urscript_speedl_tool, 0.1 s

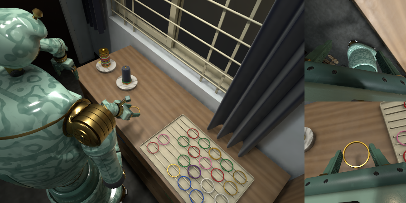R -64 845 608, 55 68 49, 67 -1 -75, 67. L -472 814 833, 0 100 1, 97 0 -26, 110. Base. Camera 980, 4 78 62, 100 -5 0

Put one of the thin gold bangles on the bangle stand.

speedl(in_tool([0.154, -0.182, 0.068, 0.48, 0.01, -0.45]), a=5) # right
rq_move(108) # right
speedl(in_tool([0.000, 0.000, 0.000, 0.00, 0.00, 0.00]), a=5) # left
rq_move(0) # left
set_base([0.000, 0.000, 0.00])
